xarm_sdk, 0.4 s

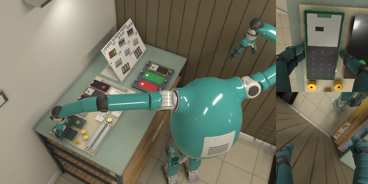R 267 -350 1153, 0 0 -100, 0 100 0, 126, tips 0 -75 146, 12 74 147, -12 74 147. L 180 833 824, 4 4 -100, 75 -66 0, 79, tips 0 49 145, 12 -47 146, -12 -47 146. Base. Camera -711 571 2262, 60 -15 -79, -23 -97 0
right.set_servo_cartesian([267.3, -349.8, 1152.9, -179.9, 0.0, -180.0])
right.set_gripper_position(850)
right.move_thumb(0.0, -74.9, 145.6)
right.move_index(11.5, 73.6, 146.7)
right.move_middle(-11.5, 73.6, 146.7)
left.set_servo_cartesian([179.5, 833.2, 824.2, 179.8, -3.6, 48.6])
left.set_gripper_position(534)
left.move_thumb(0.0, 49.2, 145.3)
left.move_index(11.5, -47.2, 146.5)
left.move_middle(-11.5, -47.1, 146.5)
base.move(0.0, 0.0, 0.0)

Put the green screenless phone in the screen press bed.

right.set_servo_cartesian([267.3, -350.1, 1153.0, -180.0, 0.0, -180.0])
left.set_servo_cartesian([179.5, 833.3, 824.4, 179.8, -3.6, 48.6])
left.set_gripper_position(374)
left.move_thumb(0.0, 26.2, 143.2)
left.move_index(11.5, -28.1, 145.3)
left.move_middle(-11.5, -28.0, 145.3)
